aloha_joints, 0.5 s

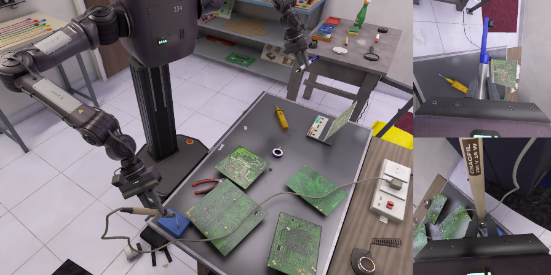R joints 74 75 -94 102 -30 -19 -41, 586 -361 163, 65 5 -76, -40 -82 -40, 17. L joints 27 125 -57 121 -26 -3 22, 391 538 245, 51 16 -85, 85 9 52, 18. Torso joints 683. Base. Camera 994 -490 847, -57 44 -70, 61 79 0
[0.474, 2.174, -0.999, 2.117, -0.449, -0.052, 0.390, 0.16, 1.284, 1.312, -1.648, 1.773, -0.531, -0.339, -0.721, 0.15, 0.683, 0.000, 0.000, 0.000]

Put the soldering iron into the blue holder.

[0.474, 2.175, -0.999, 2.118, -0.448, -0.052, 0.389, 0.00, 1.259, 1.299, -1.658, 1.776, -0.495, -0.360, -0.726, 0.00, 0.683, 0.000, 0.000, 0.000]
